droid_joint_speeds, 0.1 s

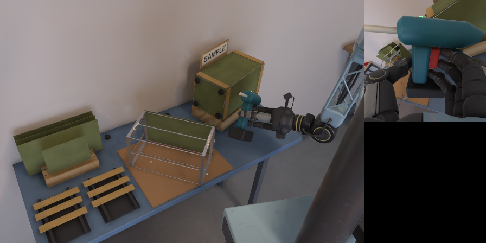R joints 34 53 7 127 103 70 -54, 661 -24 185, 66 71 -25, 48 -66 -58, 53, tips 0 -39 176, 30 38 178, 0 37 178, -30 16 179. Torso joints 571. Base. Camera -243 426 986, 74 -16 -65, -19 -98 3

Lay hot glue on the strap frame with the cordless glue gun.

[-0.22, 0.26, -0.05, 0.25, 1.21, 0.49, -1.49, 0.75, 0.000, 0.000, 0.000, 0.000, 0.000, 0.000, 0.000, 0.000, 0.000, 0.000, 0.000, 0.000, 0.003, 0.000, 0.000, 0.00]
